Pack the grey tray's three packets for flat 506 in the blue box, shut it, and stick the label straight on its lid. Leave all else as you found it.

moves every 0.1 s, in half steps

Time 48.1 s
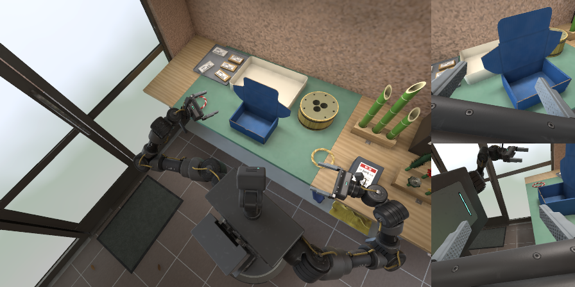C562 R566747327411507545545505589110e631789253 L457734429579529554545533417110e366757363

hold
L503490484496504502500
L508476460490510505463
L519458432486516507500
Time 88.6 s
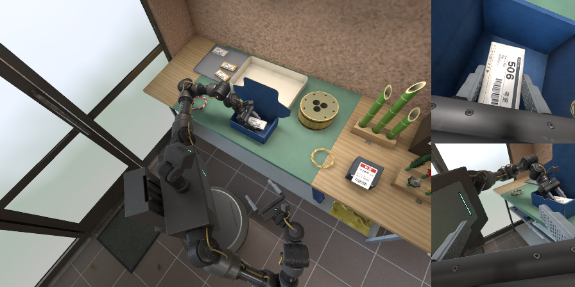C562 R505747316445507583584505555110e525790219 L514799428563571467453500412057e415758475

L498502499
hold
hold
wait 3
R500496500 L500496500e503490500
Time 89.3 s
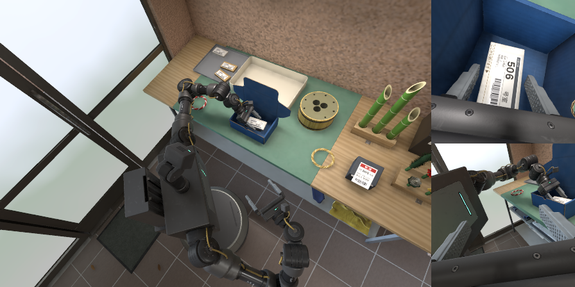C562 R505747316445507583584505555110e525790219 L514799428563571467453500412073e415758475

R500486500e500486500 L500486500e500480500
R500472500e500472500 L500472500e500468500
R498458499e500460500 L498458499e500460500
R498446499e503450503 L498446499e502452501
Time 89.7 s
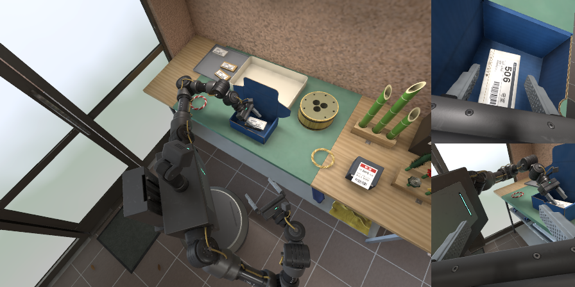C562 R505742316445507583584505555110e525784219 L514793428563571467453500412073e415753475

R500444500e504448501 L500444500e503452500
R500450500e503452500 L500448500e503454500
R500458500e500458500 L500456500e500458500
R500458500e500458500 L500458500e500458500
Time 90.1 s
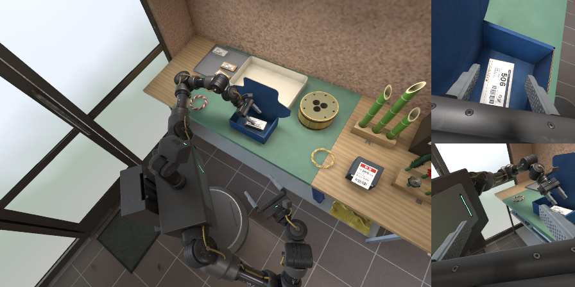C562 R505730316445507583584505555110e525775219 L514782428563571467453500412073e415743475

R500458500e500458500 L500460500e500458500
R500460500e498460499 L500460500e500458500
R500460500e498460499 L500460500e500458500
R500458500e500458500 L500458500e500458500
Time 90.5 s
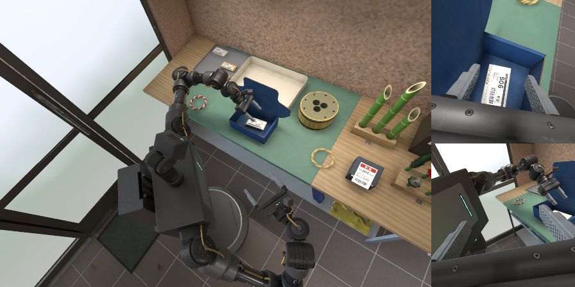C562 R505723316445507583584505555110e525766219 L514774428563571467453500412073e415735475

R498458499e500458500 L500458500e500458500
R498462499e497462500 L500462500e500458500
R500476500e494472498 L500476500e497466500
hold
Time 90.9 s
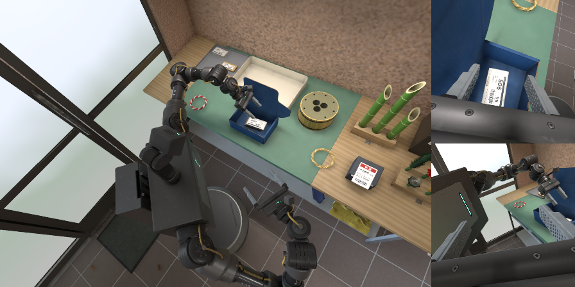C562 R505716316445507583584505555110e525759219 L514767428563571467453500412073e415727475

hold
hold
hold
hold
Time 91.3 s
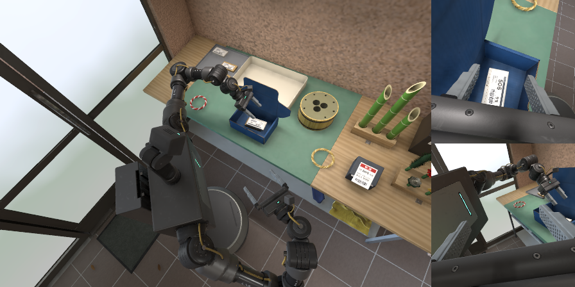C562 R506716316445507583584505555110e525758219 L514767428563571467453500412073e415726475

L483472501496498502500
L468442504493494505500
L462402507490486505500
L465376507486482507500
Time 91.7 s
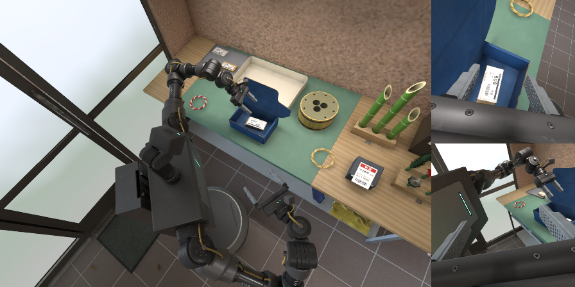C562 R505716316445507583584505555110e525758219 L509757429563571467457496410073e410720475

L473360514482474509500
L479360522479470509500
L486390525484470507500e531482500
R500500500 L491422526488474505500e523478498
